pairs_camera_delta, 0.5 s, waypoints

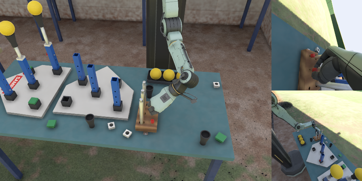R 95 105 1193, -30 36 88, -75 49 -45, 3, tips 19 39 148, 21 70 150, 8 53 79, -14 50 70. Base. Camera 991, -3 -71 -71

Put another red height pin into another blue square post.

position x=+3 y=-67 z=-69 rotation rx=-1.4 ry=+2.5 rz=-3.3 grip=-3 thumb thumb_x=+1 thumb_y=+12 thumb_z=-4 index index_x=+2 index_y=-11 index_z=-4 middle middle_x=+0 middle_y=+1 middle_z=-3 ring ring_x=+0 ring_y=+1 ring_z=-3
